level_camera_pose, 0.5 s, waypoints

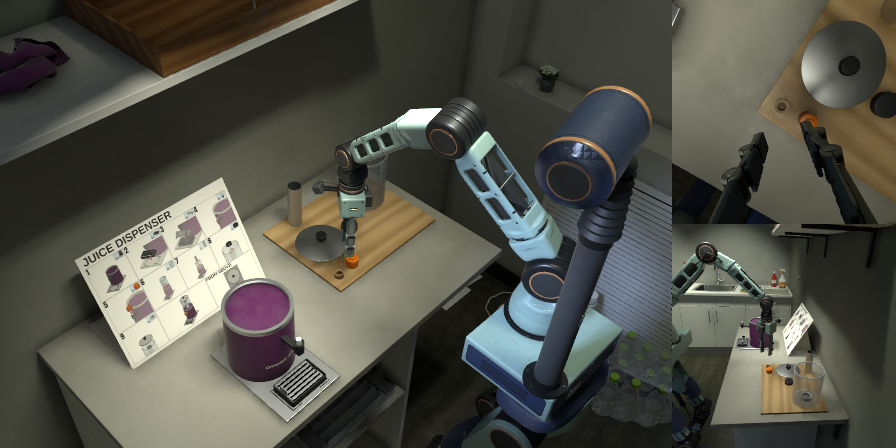R 55 1310 1347, -1 100 -1, -9 1 100, 46. Base. Camera 2245, 1 68 73, 100 -2 0
R514827587499600499491501600046 B500500500

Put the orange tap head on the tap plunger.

R517837597499600499491501600049
